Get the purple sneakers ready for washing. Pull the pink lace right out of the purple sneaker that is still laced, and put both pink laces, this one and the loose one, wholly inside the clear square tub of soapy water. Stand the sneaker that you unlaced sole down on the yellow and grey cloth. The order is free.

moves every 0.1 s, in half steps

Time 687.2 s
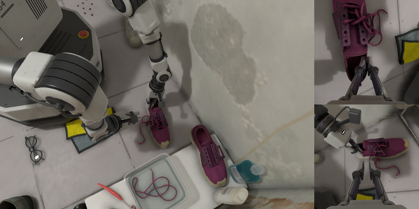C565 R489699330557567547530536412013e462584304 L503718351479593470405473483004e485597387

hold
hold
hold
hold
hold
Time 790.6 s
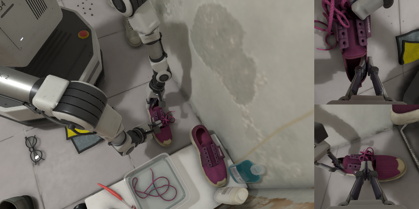C565 R513712326561556556543536417001e463604300 L503718351479593471406473481004e485597387

hold
R503500499
hold
hold
hold
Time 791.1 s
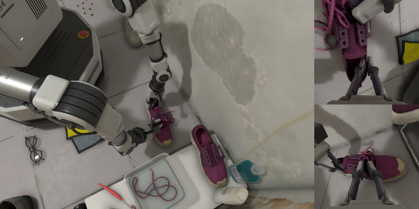C565 R513712326561557556543536417015e463604300 L503719351479593471406473481004e485597387

R508500502
R514500503
R514500503
hold
hold
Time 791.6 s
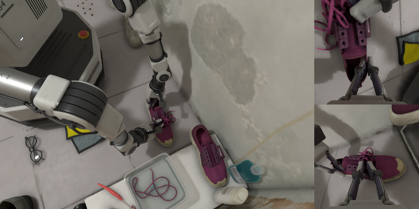C565 R514712326561557556543536417015e463604301 L503719351480593471406473480004e485597387

hold
R502492501
R499486497
R499486497
hold
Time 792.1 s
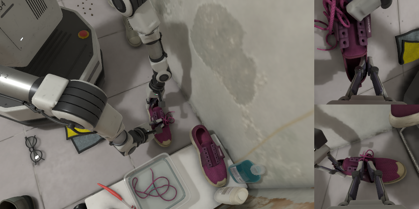C565 R514710326561557556543536417016e463603301 L503718351479593470405473483004e485597387

hold
hold
hold
hold
R502498501493504501500
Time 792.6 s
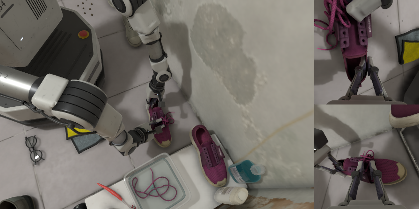C565 R514710326561556556543536417017e463603300 L503718351479593470405473483004e485597387

R503498502485508503500
R504496505479512504500
R503496506474514506500
R502496505475514507500
R502498505479512504500
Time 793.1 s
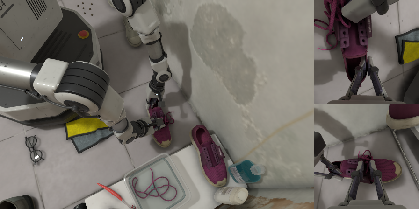C565 R515710327563567538533521408017e465596310 L503718351479593470405473483004e485597387

R501506507487508502500
R500512509
hold
hold
hold
